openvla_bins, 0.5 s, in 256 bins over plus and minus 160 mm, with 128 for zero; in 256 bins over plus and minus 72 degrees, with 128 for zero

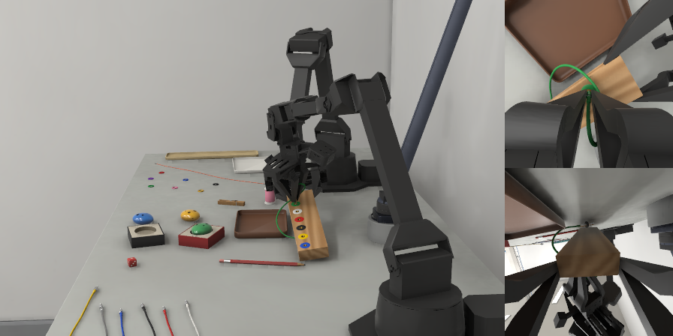R 109 62 1614, 5 40 -91, 99 -16 -2, 60. L 96 65 1561, 17 89 41, 59 -43 68, 6. Camera 527, -2 -97 -24

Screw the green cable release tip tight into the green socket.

128 128 128 128 128 128 214 128 128 128 128 129 129 115
